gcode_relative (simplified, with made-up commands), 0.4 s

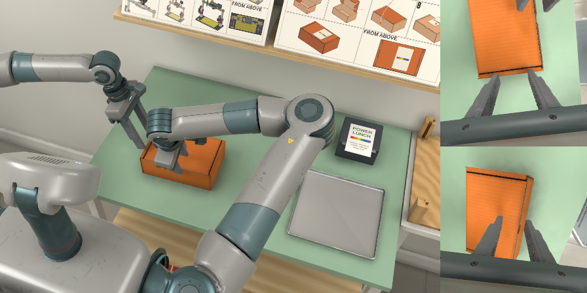R 502 -22 101, 33 1 -95, -94 -5 -33, 44. L 554 115 99, 1 -31 -95, -100 -5 0, 56. Base. Camera -221 -387 1157, 60 20 -78, 34 -94 1

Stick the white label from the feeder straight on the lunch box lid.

T1 G91 G1 X31.2 Y-104.4 Z35.0 A0.1 B-4.8 C-0.3 S43.9
T2 G91 G1 X20.5 Y-14.6 Z26.7 A-23.7 B-1.0 C-0.1 S27.0
